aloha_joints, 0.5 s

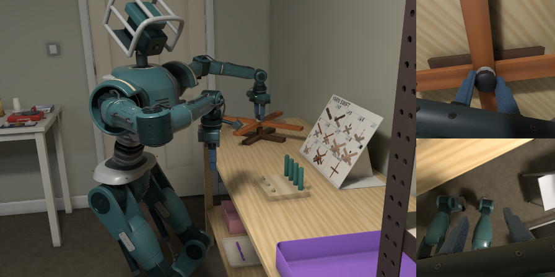R joints 93 42 -89 128 93 -90 68, 332 -121 172, 0 1 -100, 33 -95 -1, 58. L joints 52 99 -68 71 100 -77 -154, 280 696 114, 0 1 -100, -82 58 0, 32. Torso joints 367. Base. Camera 781 -1296 659, -35 89 -31, 93 36 -3
[0.909, 1.727, -1.192, 1.234, 1.750, -1.341, -2.680, 0.29, 1.620, 0.730, -1.557, 2.241, 1.629, -1.579, 1.179, 0.52, 0.367, 0.000, 0.000, 0.000]

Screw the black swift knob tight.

[0.908, 1.732, -1.199, 1.238, 1.760, -1.326, -2.905, 0.43, 1.621, 0.729, -1.557, 2.240, 1.629, -1.580, 1.179, 0.52, 0.367, 0.000, 0.000, 0.000]
